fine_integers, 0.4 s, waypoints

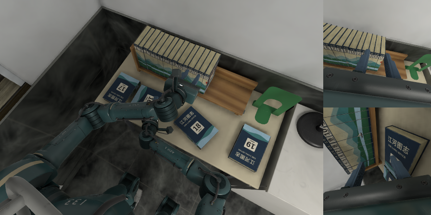R 529 134 873, 84 34 -41, -38 -16 -91, 62. L 625 12 1083, 92 1 -40, 1 -100 -1, 35. Base. Camera 263 -112 1695, 30 24 -92, 50 -87 -7
52950,13393,87253,-17241,11628,-7513,6180,62494,1233,108270,-26198,-30,-17172,3480,0,0,0

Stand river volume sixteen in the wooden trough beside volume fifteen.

53165,19378,87164,-17545,11217,-7096,6180,62497,1240,108212,-26244,6,-17168,3534,-1,31,1
